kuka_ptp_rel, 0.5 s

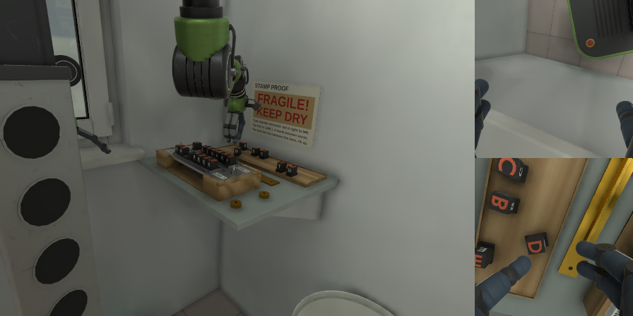R joints -17 6 92 -11 -62 -162, 540 -97 82, -5 0 -100, -100 -3 5, 46, tips 0 -32 145, 12 31 147, -12 31 147. L joints -22 -49 126 0 -97 2, 154 193 52, 32 -11 -94, -88 32 -34, 126, tips 0 75 145, 12 -74 147, -12 -74 147. Torso joints 791. Base. Camera -312 -472 309, 87 37 -31, 41 -91 4

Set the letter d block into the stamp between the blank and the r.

R: PTP_REL {A1 0.71, A2 1.61, A3 -2.59, A4 1.68, A5 1.49, A6 -2.77}
L: PTP_REL {A1 0.06, A2 0.03, A3 -0.01, A4 -0.02, A5 -0.03, A6 -0.06}
